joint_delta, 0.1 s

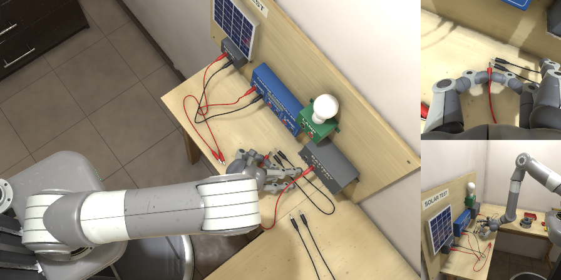R joints 31 60 13 127 136 59 -134, 603 -48 30, 76 20 -62, 37 -92 16, 3, tips 0 -16 158, 30 106 171, 0 10 161, -30 106 171. Torso joints 845. Base. Camera 272 -275 1388, 15 26 -95, 85 -52 0

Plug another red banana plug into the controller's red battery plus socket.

R501500500500498501500497t500510494i500492504m500483490r500494503 B500500500
